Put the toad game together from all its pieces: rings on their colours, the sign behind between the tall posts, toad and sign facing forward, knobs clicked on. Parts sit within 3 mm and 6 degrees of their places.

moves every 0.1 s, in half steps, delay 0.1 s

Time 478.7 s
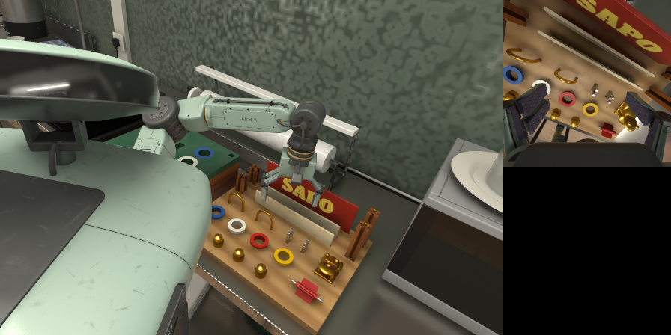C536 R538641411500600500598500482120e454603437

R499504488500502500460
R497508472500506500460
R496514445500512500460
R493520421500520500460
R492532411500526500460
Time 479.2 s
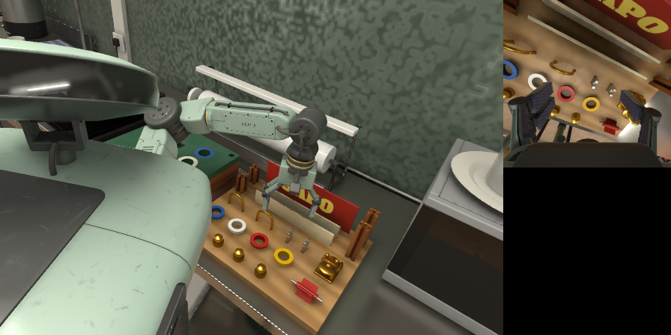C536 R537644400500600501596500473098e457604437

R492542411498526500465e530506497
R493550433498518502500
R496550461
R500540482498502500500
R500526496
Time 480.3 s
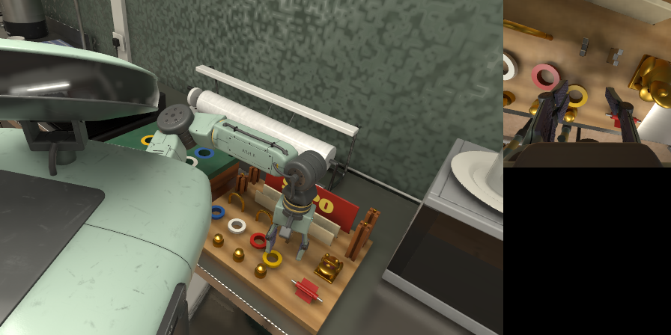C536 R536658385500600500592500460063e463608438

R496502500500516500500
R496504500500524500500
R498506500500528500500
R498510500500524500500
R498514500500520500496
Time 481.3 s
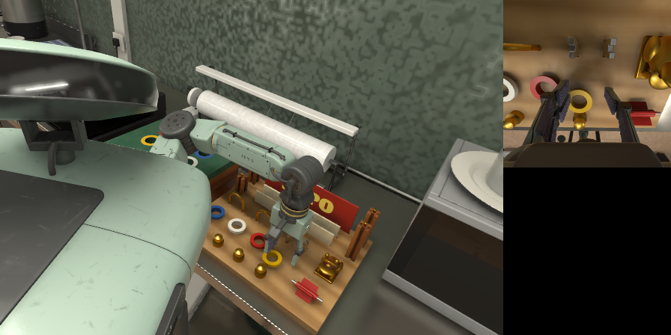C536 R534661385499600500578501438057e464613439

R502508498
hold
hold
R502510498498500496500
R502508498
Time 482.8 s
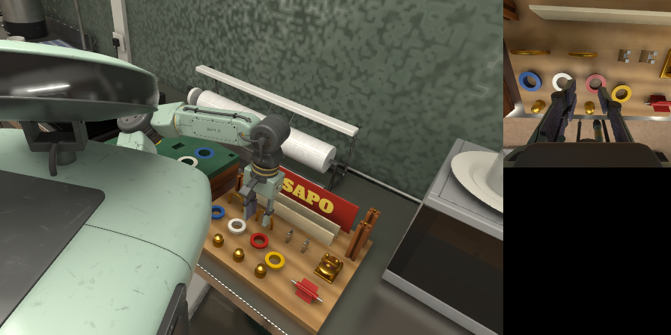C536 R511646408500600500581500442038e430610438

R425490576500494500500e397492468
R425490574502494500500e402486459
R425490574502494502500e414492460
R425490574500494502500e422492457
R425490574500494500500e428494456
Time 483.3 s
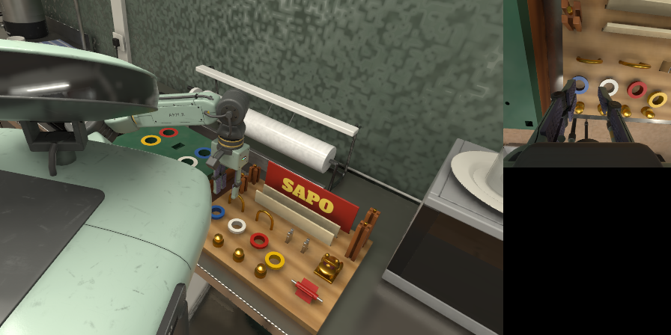C536 R492643426500600500584499446038e404608428

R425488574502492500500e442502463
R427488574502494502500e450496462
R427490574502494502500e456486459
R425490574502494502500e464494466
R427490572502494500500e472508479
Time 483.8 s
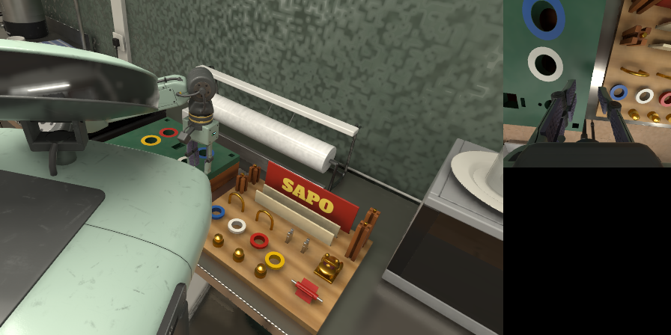C536 R469640449500600500587500451038e390607417

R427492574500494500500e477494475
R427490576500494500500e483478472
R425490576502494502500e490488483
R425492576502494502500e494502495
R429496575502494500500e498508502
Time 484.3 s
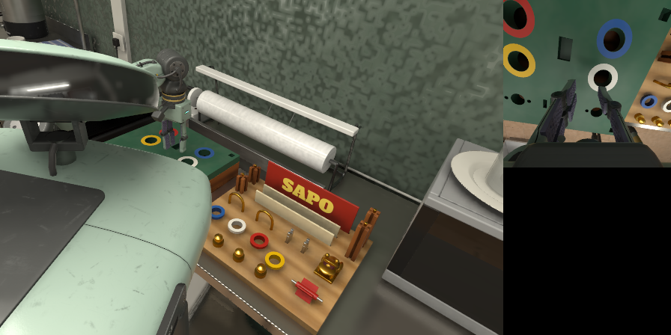C536 R449637469500600499590499456038e385606412

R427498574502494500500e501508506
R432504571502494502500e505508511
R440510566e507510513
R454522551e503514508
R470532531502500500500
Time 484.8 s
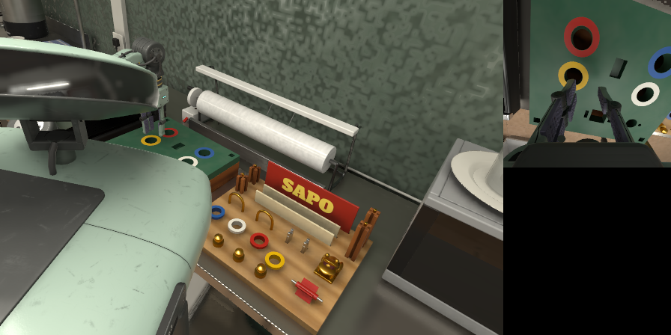C536 R431639487500600499592500460038e386609415

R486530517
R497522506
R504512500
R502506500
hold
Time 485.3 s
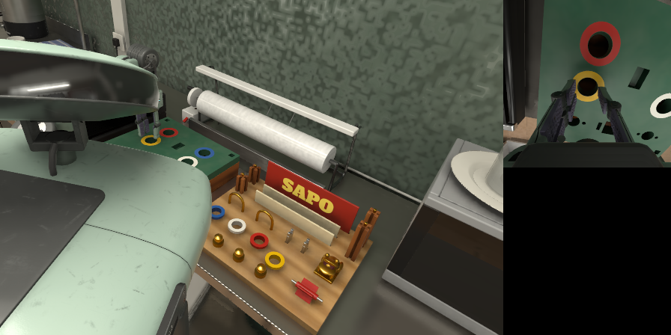C536 R429644489500600500592500460038e385612415

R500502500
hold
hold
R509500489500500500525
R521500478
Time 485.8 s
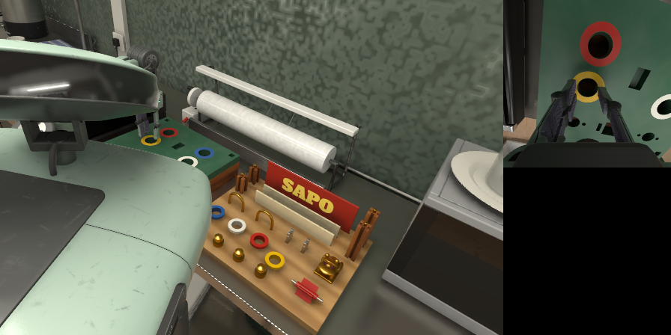C536 R430645487500600500592500460039e385612415

R539498458500502500500
R557496440500504500500e491490487
R566496429500508500500e493488487
R573496422498512500500e497490492
R578496418498512500500e502490498
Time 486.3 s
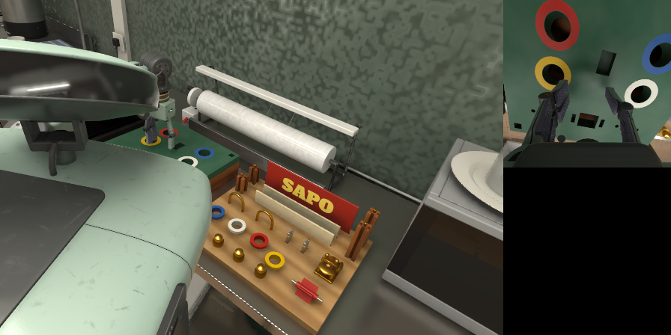C536 R445644472500600501589501455063e383610412

R576496418498512500500e506492503
R573496420498514500500e511488505
R578496418498514498500e519484510
R578496418498512498500e523482513
R578496418498512500500e528480517
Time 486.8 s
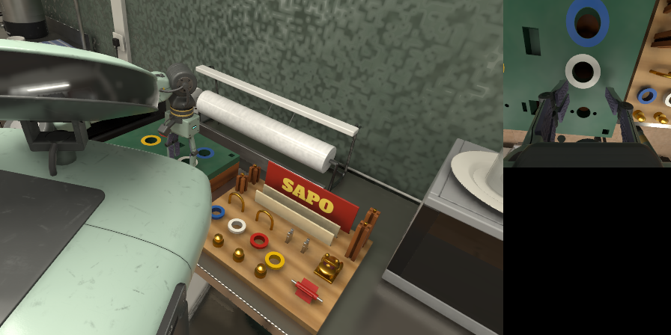C536 R466643450500600501583501445063e386606413

R578496418498514500500e534478522
R578496418498514498500e540476523
R575496420498514498500e546474523
R575496420498514500500e555478528
R578496418498512500500e567498546
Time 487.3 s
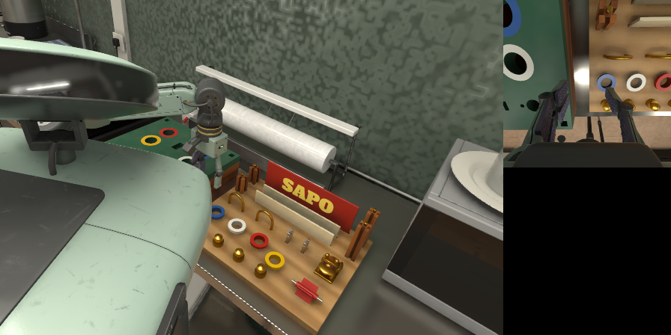C536 R486642428499600500575501434063e398599420

R578496416498512498500e577498547
R575496422500514498500e584496544
R575496420500514500500e594496541
R578500418498512500500e604506542
R578502418498512498500e611506535
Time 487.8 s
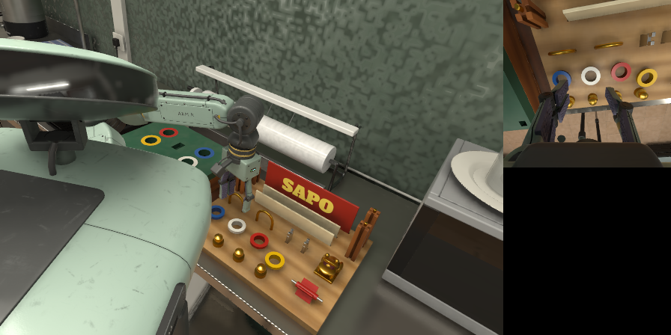C536 R507641406499600501567501426063e423599432

R575508420498514498500e618510527
R573518422498512500500e617512519
R569532427498508500500e610512510
R559546436500504498500e602530509
R543554455e575540510
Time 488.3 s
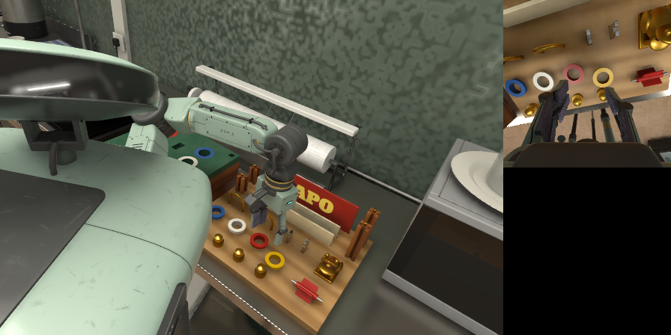C536 R526648385499600501560501420063e454602437

R525556475498502498500e540530506
R509542491
R502526498
R500512502
R500504500
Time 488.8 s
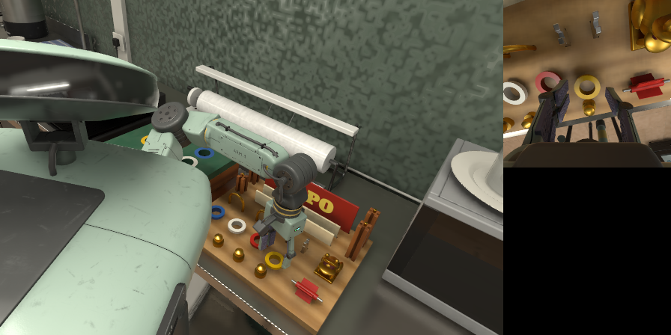C536 R530658382500600500559500420063e459607438

hold
hold
R500510500
R502520500500500500496
R502520502
R500516502
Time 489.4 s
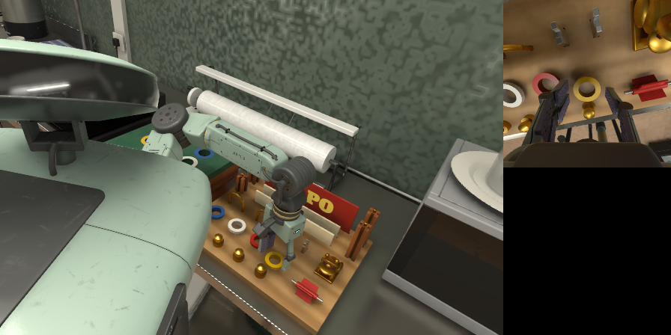C536 R530661382500600500559500420059e460609438

hold
R500502500
R500500500500500500479
hold
hold
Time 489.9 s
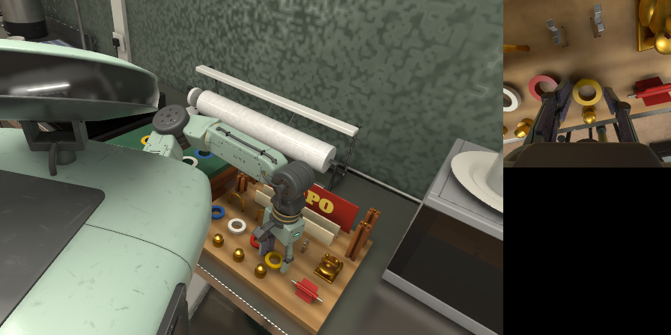C536 R530662382500600500559500420052e460609439

hold
hold
hold
hold
hold
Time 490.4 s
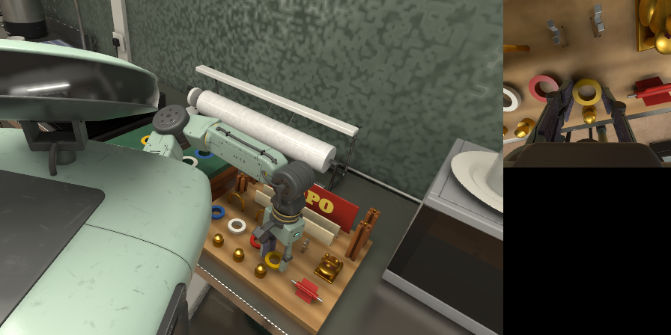C536 R530662382500600500559500420048e460609439

hold
hold
R500488500
R496474504
R484456516502498500500
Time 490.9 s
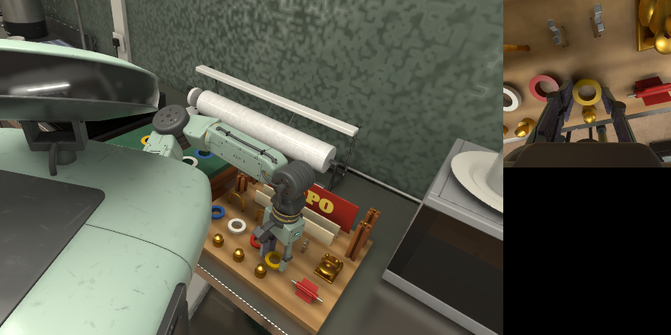C536 R530660382500600500559500420047e459609438

R470444533
R452446551500496500500
R438456566500494502500e409504506
R431470573500492502500e403510501
R429478577500488502500e398514497
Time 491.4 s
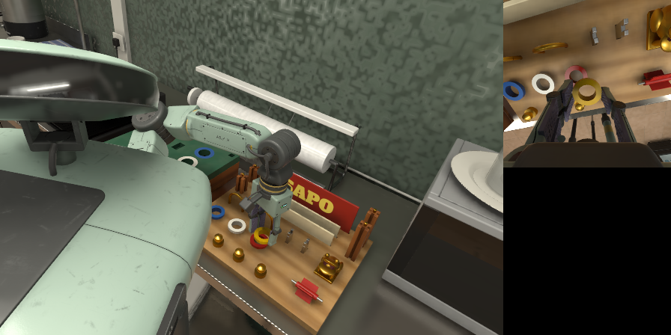C536 R516647397500600500563500423047e439609439

R429484577500488502500e392494480
R429488577502488500500e394496474
R429490575502488500500e399496467
R427492576500488502500e404494459
R427490578500488502500e416500460
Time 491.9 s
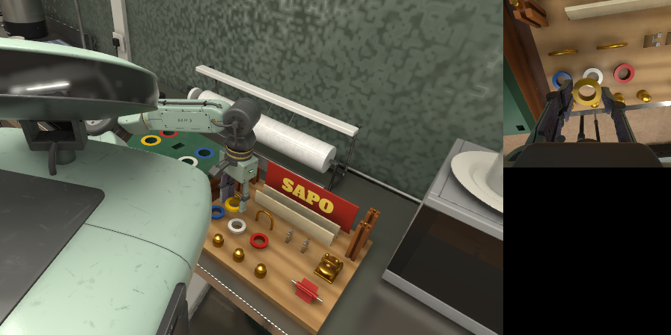C536 R496643418500600500572499431047e410609431

R429490577502488500500e423494455
R429490579502486500500e431492454
R429490577502486502500e441488453
R431492577502488502500e451484454
R431492577500488500500e460496465
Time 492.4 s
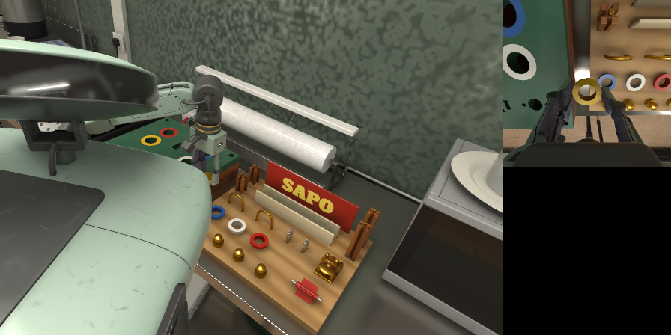C536 R478641437500600500579500439047e392607419

R429490577500488500500e466510476
R429490577502488500500e474508479
R429490577502488502500e479482469
R429490577502488502500e487478474
R431492577502488500500e491494487
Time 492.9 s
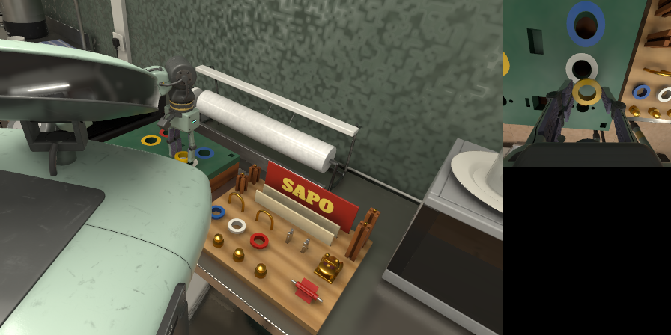C536 R458638458500600499586500448047e385606412

R431494579502488500500e496504498
R429496581502488500500e500506504
R431498577502488502500e505506509
R433506573502490502500e509506513
R440512568502494502500
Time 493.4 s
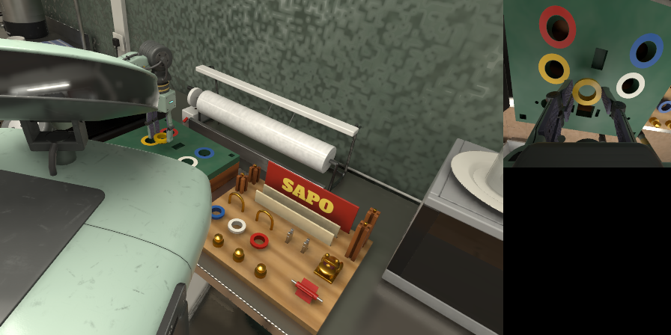C536 R438637479500600499591499458047e385607413

R456524551
R474532533502498500500
R488530517
R497522506
R502512500
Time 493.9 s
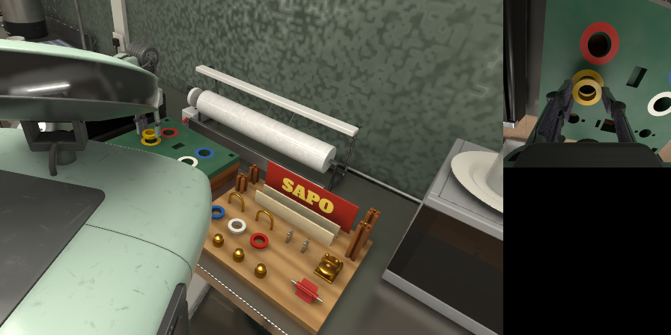C536 R429644489500600500592500461047e385612415

hold
R502502500
hold
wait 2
R500502500
R502506500
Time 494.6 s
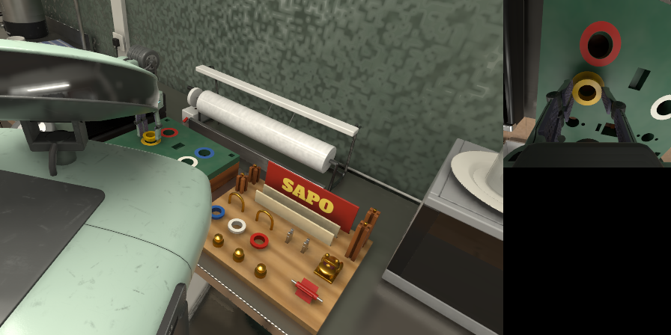C536 R429645489500600500592500461047e385612415

R502510498
R500510498
R498510500
R500512500
R502512502
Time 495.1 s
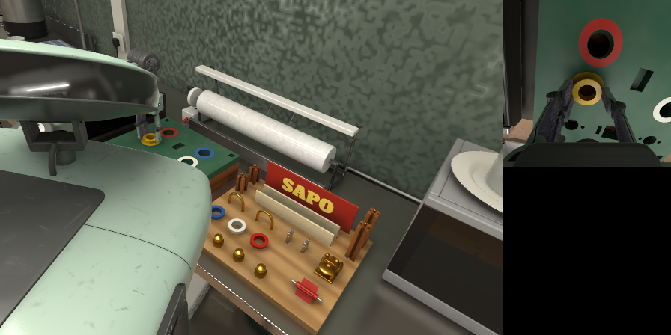C536 R429648488500600500592500461047e384614415

R500508502e500498500
R500506500
hold
hold
R500504500
R500502500500500500510
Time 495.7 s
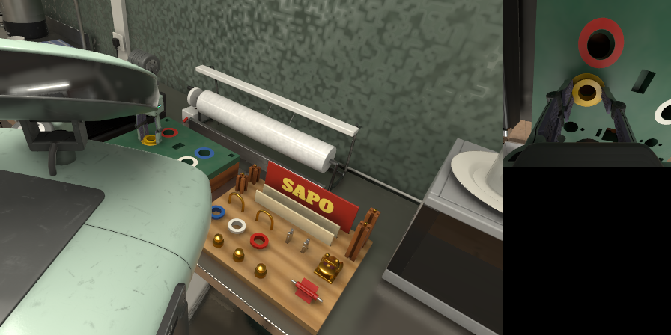C536 R429648489500600500592500461047e384613415

R500500500500500500507
hold
hold
R500498500500500500508
R502488498
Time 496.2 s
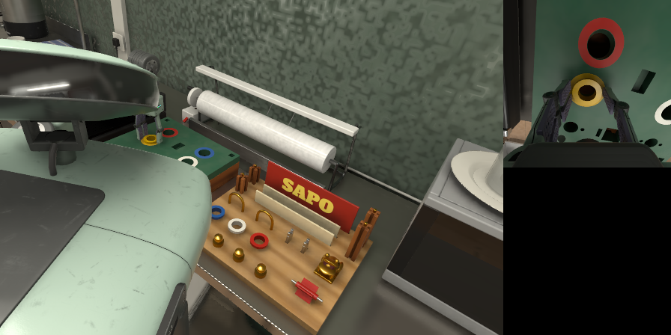C536 R429648489500600500592500461055e384614415

R507476493
R523468476
R543466457500502500500e501476490
R559474440500504500500e499478488
R571484427500506500500e497484490
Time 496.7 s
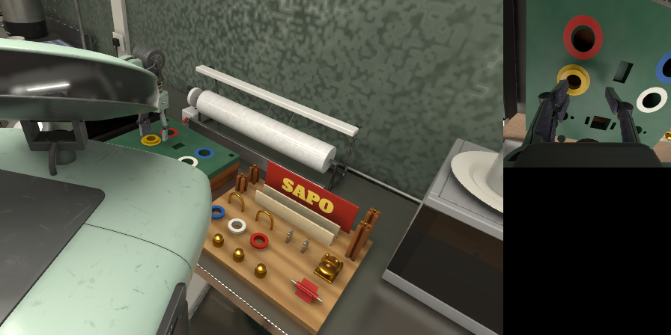C536 R440640478500600501591500459063e384609413

R573496426498506500500e499490494
R573502426498506500500e502492498
R575506424498508500500e506492501
R575508424498508500500e509490505
R575508422498508498500e515490510
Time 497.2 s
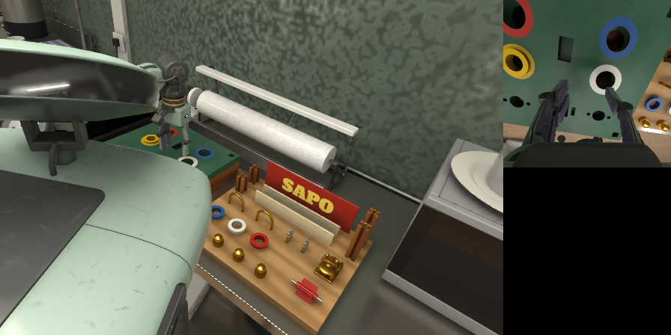C536 R458641459499600501588501453063e386606412

R575508424498508498500e519488512
R577510424498508500500
R577508424498506500500
R577508422498506498500
R575508426498508498500
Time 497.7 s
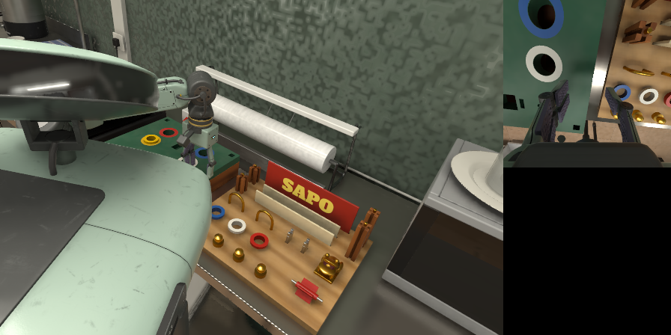C536 R479643438499600500585501448063e394601417

R573508426498508498500e552500538
R577510424500506498500e560500541
R575510426500506500500e571506546
R575510424498508500500e583508548
R575514426498508498500e584504540
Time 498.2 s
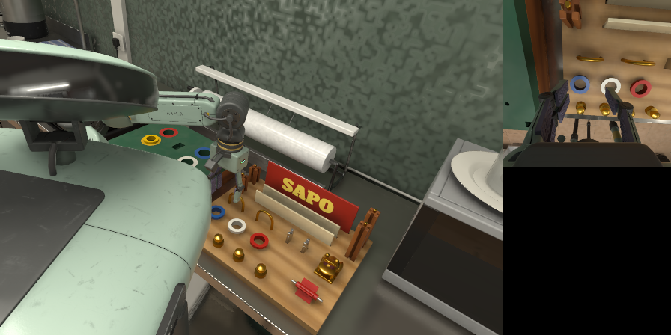C536 R500646418499600501581501442063e412601429

R575518424498508498500e594512541
R568522429e593508531
R566528435498504500500e594514527
R552534449e582528525
R534538466e554526518
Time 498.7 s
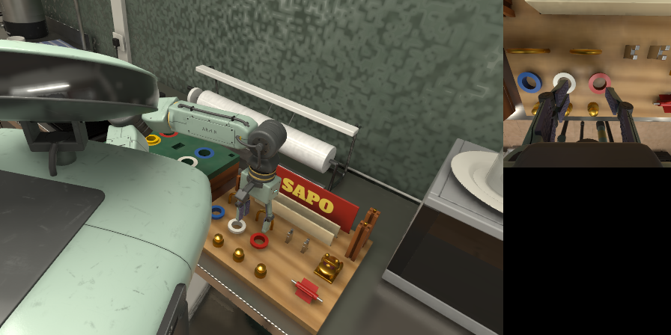C536 R518653399499600500578501438063e437604437

R518534482
R505522494
R500510500
hold
R500500500
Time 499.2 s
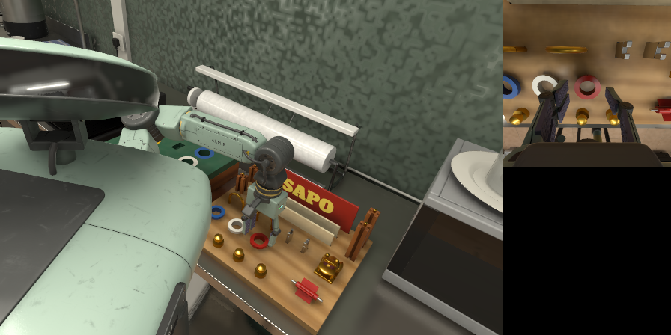C536 R520658397500600500578500438063e440607439

hold
R500502500
R500510502
R502518502
R502518500
R500514500502500500497
R500508500
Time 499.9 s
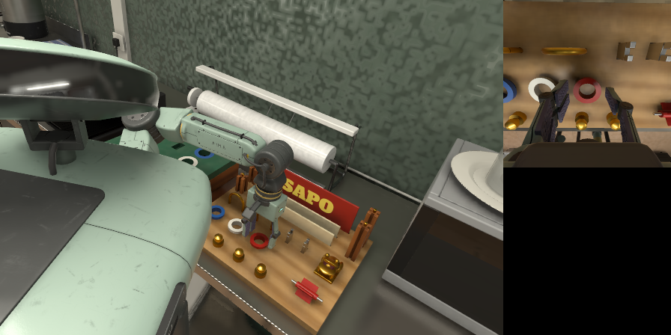C536 R520662397500600500578500438061e441608439

R500504500
hold
R500500500500500500479
hold
hold
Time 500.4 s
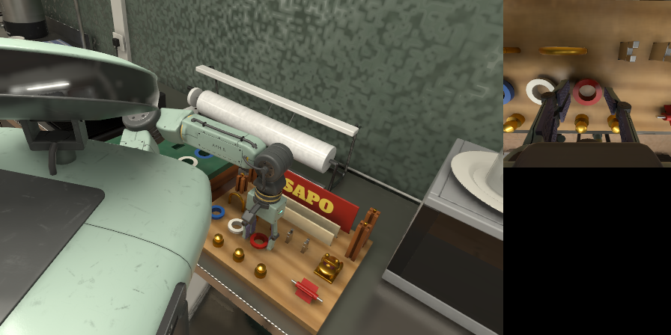C536 R520662397500600500578501438053e441608439

hold
hold
hold
hold
hold
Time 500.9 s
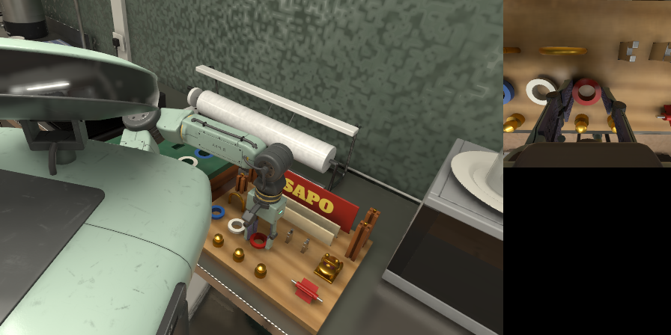C536 R520662397500600501578501438048e441608439

R500498500
R500486502
R495472506
R484454520
R469440541
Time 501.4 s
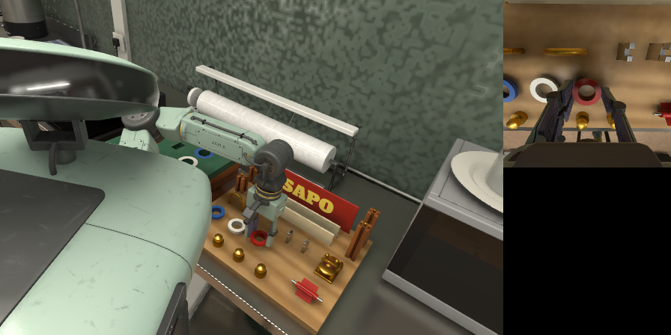C536 R520658398500600501578501438048e438607438

R455444561
R443456578
R436468587500500500500e419520487
R436478587e416502474
R434484589e417490467
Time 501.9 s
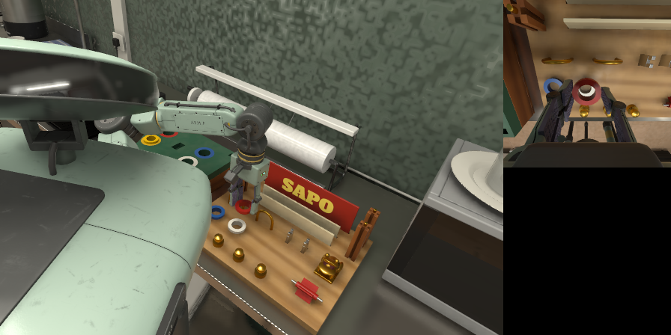C536 R505645417501600500578499438048e418609435

R433488591e427496470
R434490589e437492467
R434490589e445492468
R434488589e457502475
R433490591e461488469
